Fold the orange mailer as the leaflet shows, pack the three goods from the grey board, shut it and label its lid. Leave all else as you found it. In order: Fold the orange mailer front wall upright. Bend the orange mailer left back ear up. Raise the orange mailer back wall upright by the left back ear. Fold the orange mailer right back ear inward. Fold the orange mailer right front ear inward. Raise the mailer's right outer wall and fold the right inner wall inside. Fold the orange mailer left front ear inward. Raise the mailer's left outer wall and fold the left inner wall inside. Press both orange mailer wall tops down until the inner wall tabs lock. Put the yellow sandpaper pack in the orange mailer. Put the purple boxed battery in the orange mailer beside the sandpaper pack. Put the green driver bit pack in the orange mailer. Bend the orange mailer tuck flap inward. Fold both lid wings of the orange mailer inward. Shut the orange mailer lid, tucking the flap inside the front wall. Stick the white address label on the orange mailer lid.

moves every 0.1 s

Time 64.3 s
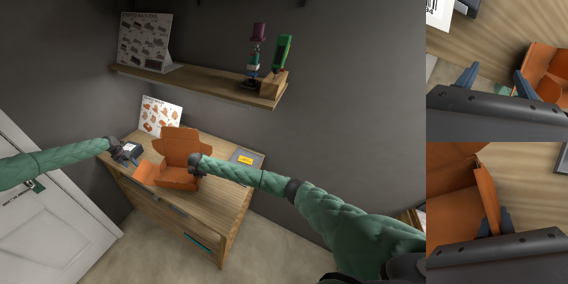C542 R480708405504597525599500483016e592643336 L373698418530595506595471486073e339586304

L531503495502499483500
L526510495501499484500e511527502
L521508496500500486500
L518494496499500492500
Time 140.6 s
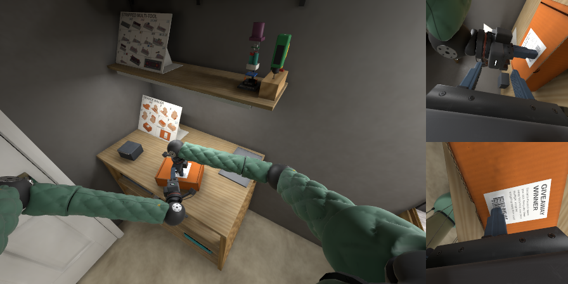C542 R455689393500600500515500599000e573634347 L451661375480509598499600490060e350602308

hold
L501499500
hold
L502498500
hold
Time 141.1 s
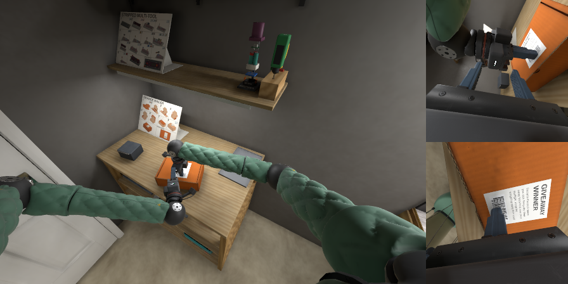C542 R455689393500600500515500599000e573633347 L451661376480509598499600490060e350602308

hold
hold
R505482496
R510461491500500501540
R518452485500500501540
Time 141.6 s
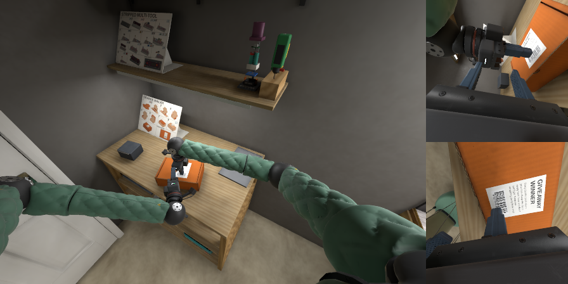C542 R457681391500600500515500599000e576632348 L452661376480510598499599490060e350602308

R525456479500500500540
R527455475500499500540
R525456474501498501540
R515469482502497502534
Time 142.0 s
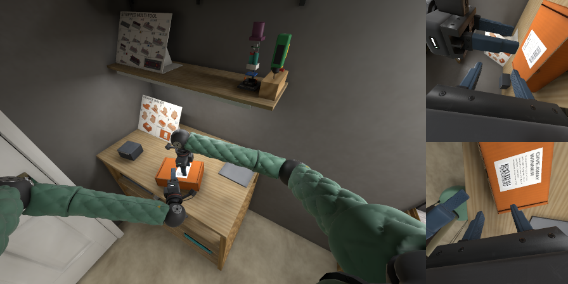C542 R467664383501600500516500599066e586628348 L452660375481507598498600492060e350602308

hold
R501498499 L500500499
hold
hold
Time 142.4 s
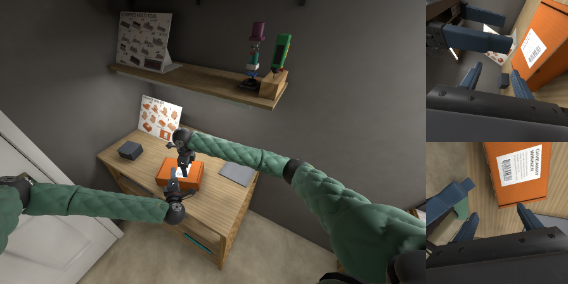C542 R468662382500600500515499599080e588628348 L451661376480509598499600490060e350602308

hold
hold
hold
hold
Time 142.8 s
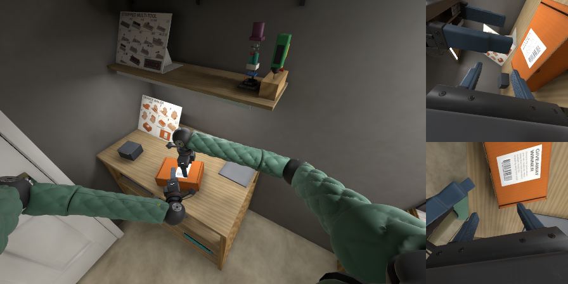C542 R468662381500600501515499599080e588628348 L451661376480509598499600490060e350602308

hold
hold
hold
hold
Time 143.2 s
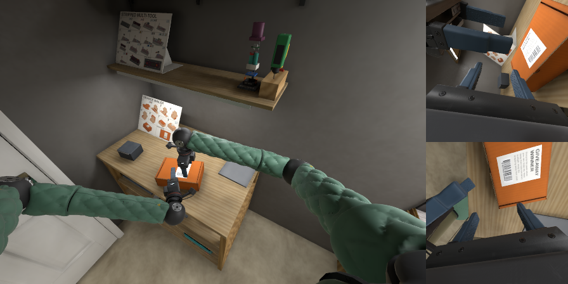C542 R468662381500600501515499599080e588628348 L451661376480509598499599490060e350602308

hold
hold
